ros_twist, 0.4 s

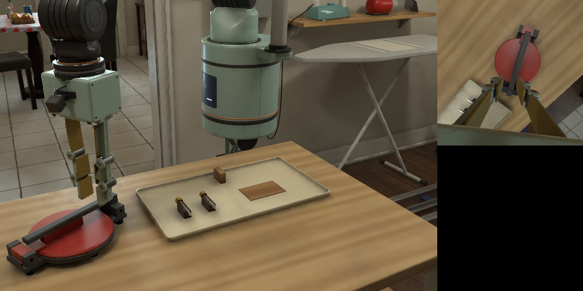R 680 610 100, 1 1 -100, 56 -83 0, 40. Camera 808 1423 538, -41 -82 -40, -89 45 0

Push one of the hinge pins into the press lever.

twist: {linear: {x: -0.160, y: -0.007, z: 0.006}, angular: {x: 0.01, y: 0.00, z: 0.71}}
gripper: {position: 0.040}
